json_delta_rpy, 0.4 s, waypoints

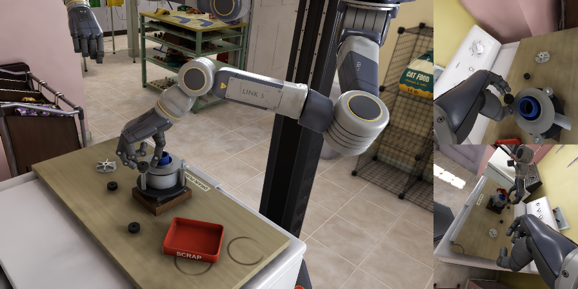R 480 -327 273, 0 0 -100, 22 98 0, 16, tips 17 25 107, 17 68 108, 6 43 74, -10 40 66, -22 39 60. L 554 1 146, 0 1 -100, -73 68 1, 28, tips 15 -25 124, 24 -68 125, 6 -68 126, -10 -41 62, -21 -39 56. Base. Camera 913 550 567, -64 -59 -49, -71 70 7

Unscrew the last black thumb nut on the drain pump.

{"right": {"position": {"x": 0.1, "y": 0.0, "z": 0.0}, "rotation": {"roll": -0.1, "pitch": 0.0, "yaw": 0.0}, "thumb": {"thumb_x": 0.0, "thumb_y": -0.6, "thumb_z": 0.0}, "index": {"index_x": -0.2, "index_y": -0.1, "index_z": 0.2}, "middle": {"middle_x": 0.0, "middle_y": -0.2, "middle_z": 0.2}, "ring": {"ring_x": -0.8, "ring_y": 0.0, "ring_z": 0.1}, "little": {"little_x": 0.6, "little_y": -0.3, "little_z": 0.2}}, "left": {"position": {"x": 1.8, "y": -1.0, "z": -0.9}, "rotation": {"roll": -0.5, "pitch": 0.1, "yaw": -39.9}, "thumb": {"thumb_x": -0.6, "thumb_y": 0.2, "thumb_z": 0.1}, "index": {"index_x": 0.0, "index_y": -0.1, "index_z": 0.0}, "middle": {"middle_x": 0.0, "middle_y": -0.1, "middle_z": 0.0}, "ring": {"ring_x": 0.0, "ring_y": 0.1, "ring_z": 2.7}, "little": {"little_x": 0.6, "little_y": -0.3, "little_z": 3.0}}, "base": {"forward": 0.1, "left": 0.0, "turn_left": 0.0}}
